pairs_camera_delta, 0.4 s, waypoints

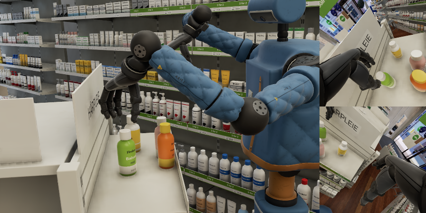R 62 -141 1265, 5 97 26, -100 5 -1, 96, tips 17 -13 122, 29 106 123, 6 107 125, -18 107 121. L -95 22 917, 2 96 28, 74 18 -65, 52, tips 17 -13 123, 27 -81 125, 6 -82 124, -16 -82 121. Camera 426, -5 -97 -26

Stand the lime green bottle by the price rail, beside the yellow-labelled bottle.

R: position x=+0 y=-1 z=+0 rotation rx=-0.1 ry=+0.0 rz=+0.0 | L: position x=-3 y=+10 z=+4 rotation rx=+0.0 ry=+1.0 rz=+0.6 grip=+1 thumb thumb_x=+0 thumb_y=+1 thumb_z=+0 index index_x=+0 index_y=+0 index_z=+0 middle middle_x=+0 middle_y=-1 middle_z=+0 ring ring_x=+0 ring_y=+0 ring_z=+0
